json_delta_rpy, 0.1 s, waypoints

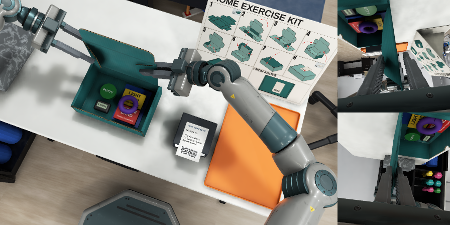R 643 96 926, -1 87 -50, -100 0 0, 9. L 642 267 925, 0 -86 -50, 100 0 0, 40. Base. Camera 317 -93 1767, 25 9 -96, 33 -94 0

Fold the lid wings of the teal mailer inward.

{"right": {"position": {"x": -1.2, "y": 1.4, "z": 0.0}, "rotation": {"roll": -0.4, "pitch": 0.1, "yaw": -0.2}, "grip": 0.03}, "left": {"position": {"x": -1.4, "y": -11.5, "z": -0.4}, "rotation": {"roll": -0.3, "pitch": 0.0, "yaw": 0.3}, "grip": 0.26}}
